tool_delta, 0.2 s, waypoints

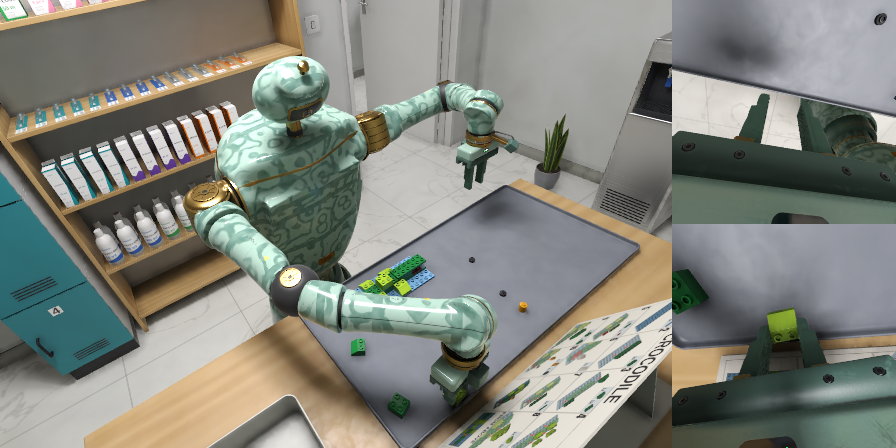R 139 711 351, 0 100 -1, 74 1 67, 30. L 310 601 879, 0 100 0, -83 0 -56, 35. Base. Camera 1542, -8 62 78, 99 13 0

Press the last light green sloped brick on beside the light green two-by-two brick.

R499500499500500500470 L500500500
